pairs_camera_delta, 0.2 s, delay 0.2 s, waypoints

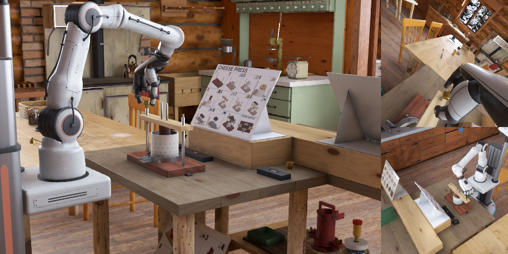R -181 -109 2298, -1 98 18, -67 -14 73, 39, tips 22 27 177, 19 113 178, 9 62 105, -14 57 94, -30 55 85. Base. Camera 567, 0 -98 -18

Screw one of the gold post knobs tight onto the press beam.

position x=+7 y=-27 z=+16 rotation rx=+0.2 ry=+2.3 rz=-0.2 grip=-3 thumb thumb_x=-1 thumb_y=+1 thumb_z=+0 index index_x=+3 index_y=-7 index_z=+0 middle middle_x=+0 middle_y=+1 middle_z=+0 ring ring_x=+0 ring_y=+0 ring_z=-1 little little_x=+0 little_y=+0 little_z=+0 | base forward=+0 left=+0 turn_left=+0.0
